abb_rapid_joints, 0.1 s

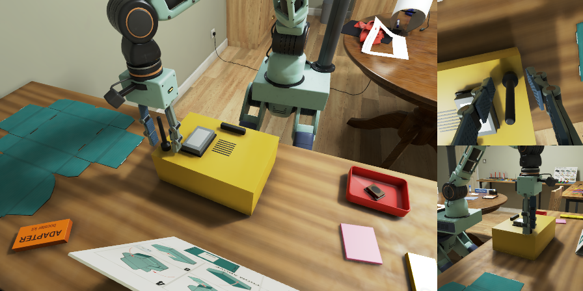R joints 3 34 -32 79 18 72 147, 539 -226 130, 1 0 -100, -7 -100 0, 54. Torso joints 229. Base. Camera 905 56 545, -66 -25 -71, -32 95 -4
MoveAbsJ [3.2,34.1,-32.1,78.7,18.4,72.0,147.5], vmax, fine, tool0;
g_MoveTo 53.7;
Set_torso [228.8];
Set_base [0.0,0.0,0.0];

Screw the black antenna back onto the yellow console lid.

MoveAbsJ [3.3,34.0,-32.1,78.6,18.3,72.1,147.4], vmax, fine, tool0;
Set_base [-0.1,0.0,0.0];
